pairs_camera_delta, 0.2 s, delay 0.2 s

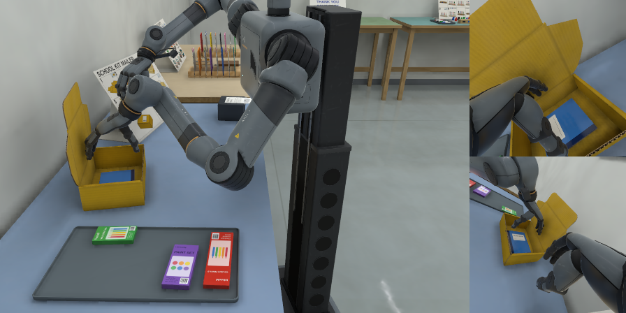R -333 -200 1346, -9 95 30, -54 21 -82, 40, tips 17 19 124, 26 75 125, 6 75 125, -15 75 121. L -359 -19 1182, -3 86 52, 99 -4 13, 96, tips 17 18 119, 30 -111 121, 6 -112 122, -18 -112 119. Base. Camera 1470, 0 -90 -44

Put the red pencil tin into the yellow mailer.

R: position x=+0 y=+0 z=+0 grip=-1 thumb thumb_x=+0 thumb_y=+0 thumb_z=+0 index index_x=+0 index_y=+0 index_z=+0 middle middle_x=+0 middle_y=+0 middle_z=+0 ring ring_x=+0 ring_y=+0 ring_z=+0 | L: position x=+32 y=+44 z=-104 rotation rx=-3.8 ry=-1.2 rz=-2.7 grip=-12 thumb thumb_x=-1 thumb_y=-13 thumb_z=+4 index index_x=-1 index_y=+14 index_z=+4 middle middle_x=+0 middle_y=+14 middle_z=+2 ring ring_x=+2 ring_y=+15 ring_z=+2 | base forward=+0 left=+0 turn_left=+0.0
